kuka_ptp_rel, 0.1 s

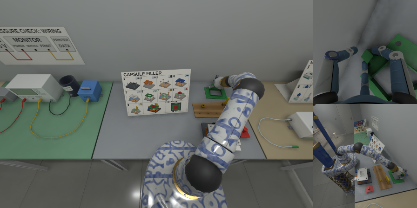R joints 38 66 11 66 37 17 114, 718 -325 25, 64 -5 -77, -77 4 -64, 41, tips 0 -29 147, 24 14 146, -24 14 146. Torso joints 587. Base. Head 0 55. Camera 12 151 751, 57 0 -82, 0 -100 0

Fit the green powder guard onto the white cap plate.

GRIP(40.0)
SET_thumb({thumb_x 0.0, thumb_y 1.5, thumb_z 0.0})
SET_index({index_x -1.2, index_y -0.6, index_z -0.1})
SET_middle({middle_x 1.3, middle_y -0.8, middle_z -0.1})
